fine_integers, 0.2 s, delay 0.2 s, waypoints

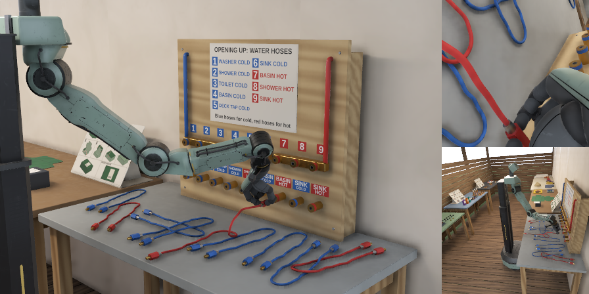R 644 -404 98, 47 -27 -84, 6 96 -27, 4, tips 23 40 129, 24 71 130, 8 54 76, -14 52 67. Base. Camera -799 -1576 683, 71 68 -20, 69 -72 -1
64393,-40372,9808,-131,26184,-3880,390,2252,3964,12863,2436,7150,12999,789,5380,7561,-1414,5228,6728,0,0,0

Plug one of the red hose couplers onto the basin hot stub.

65460,-40481,9991,-109,26221,-3848,0,2412,5061,12413,2590,6238,12580,787,5377,7570,-1411,5225,6736,0,0,6
